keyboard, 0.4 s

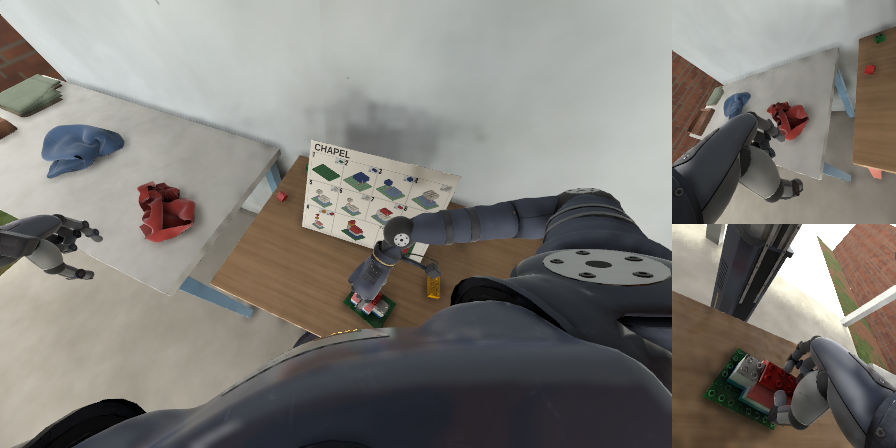R 86 632 139, 0 100 -1, -64 -1 -77, 17, tips 17 23 107, 18 65 108, 7 45 62, -10 43 56, -22 42 50. L -455 388 157, -1 100 0, 29 0 -96, 40, tips 15 -9 124, 15 -84 126, 6 -43 74, -10 -40 66, -21 -39 59. Base. Head -17 60. Camera 706, 0 87 50, 100 0 0

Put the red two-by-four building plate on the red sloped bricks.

R> f10 s1 x15 thumb -2 0 1
